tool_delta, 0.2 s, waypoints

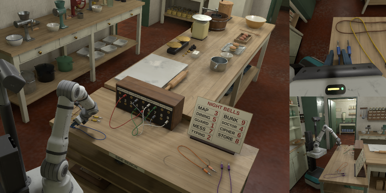R -398 1253 1583, -59 77 25, 40 1 92, 27. Base. Camera 1297, 3 54 84, 100 -6 0

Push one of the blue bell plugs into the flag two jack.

R494502516502500498500
